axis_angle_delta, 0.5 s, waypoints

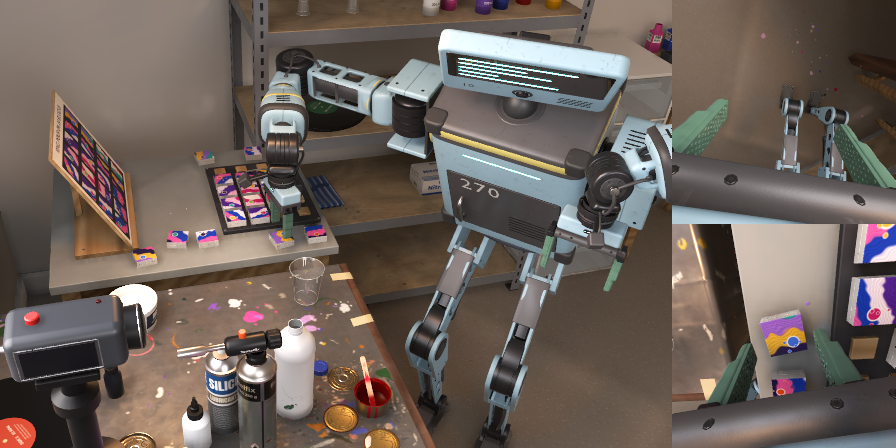R 333 -444 52, 0 -1 -100, -54 -84 1, 60. L 325 218 212, 0 -2 -100, 0 -100 2, 110. Base. Camera 1452 315 1026, -71 -39 -58, -51 86 5

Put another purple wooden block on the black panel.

right position: -0.2 0.2 -2.3; rotation: 0.07 -0.25 0.97 0.7
left position: 0.0 0.0 0.0
base: 0.0 0.0 0.0
